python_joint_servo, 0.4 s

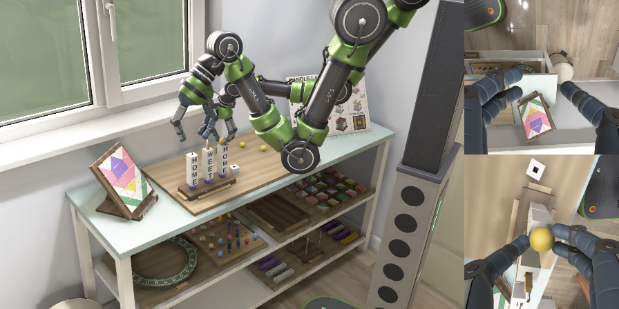R joints -22 22 70 -12 -58 -158, 612 -27 211, -9 0 -100, -99 -5 9, 23, tips 0 -21 146, 12 19 146, -12 19 146. L joints 30 9 140 -25 -110 -159, 386 450 498, 6 4 -100, 39 92 6, 43, tips 0 30 146, 12 -30 146, -12 -29 146. Torso joints 824. Base. Camera -297 1341 1075, 46 -74 -49, -84 -55 3
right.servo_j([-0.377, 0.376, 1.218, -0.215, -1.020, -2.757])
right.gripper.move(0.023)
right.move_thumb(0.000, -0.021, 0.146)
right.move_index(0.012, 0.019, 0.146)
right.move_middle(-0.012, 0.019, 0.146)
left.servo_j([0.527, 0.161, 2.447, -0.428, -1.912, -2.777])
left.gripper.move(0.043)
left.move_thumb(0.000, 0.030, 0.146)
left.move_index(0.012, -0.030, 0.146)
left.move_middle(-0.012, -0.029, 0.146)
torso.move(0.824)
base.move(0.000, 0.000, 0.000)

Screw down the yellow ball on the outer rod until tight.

right.servo_j([-0.437, 0.495, 1.030, -0.610, -1.435, -1.686])
right.gripper.move(0.004)
right.move_thumb(0.000, 0.001, 0.136)
right.move_index(0.012, 0.003, 0.140)
right.move_middle(-0.012, 0.002, 0.140)
left.move_index(0.012, -0.029, 0.146)
left.move_middle(-0.012, -0.028, 0.146)
